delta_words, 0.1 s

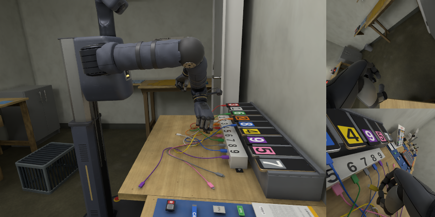R 166 362 837, -12 99 -2, 21 1 -98, 0, tips 15 39 108, 19 53 110, 7 46 62, -10 43 56, -22 42 51. L 116 285 1373, -19 98 -6, 29 0 -96, 7, tips 18 -32 107, 18 -62 108, 7 -44 74, -10 -40 66, -21 -39 59. Base. Camera 432, -1 28 96, 100 5 0

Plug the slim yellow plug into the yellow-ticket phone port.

R left 38 down 12 away 13 tipnear 1 ccw 15 tipleft 1 open 1t507525480i506475476m500500500r500500499l500500500 L right 0 close 1t500500500i500500500m500500500r500500499l500500499 B500500500
